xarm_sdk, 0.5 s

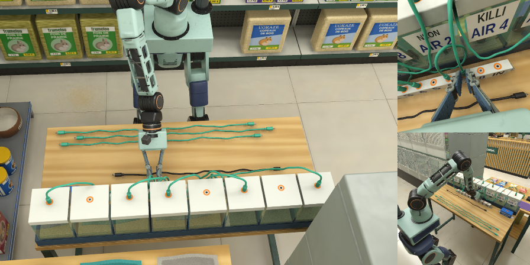R 651 -89 864, 71 0 -71, 1 -100 0, 12. Camera 1407 -89 2280, -56 10 -82, 9 99 6
arm.set_servo_cartesian([650.6, -89.0, 863.9, -180.0, -44.9, 0.4])
arm.set_gripper_position(75)

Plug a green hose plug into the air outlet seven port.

arm.set_servo_cartesian([650.5, -89.1, 866.9, -180.1, -44.7, 0.4])
arm.set_gripper_position(150)
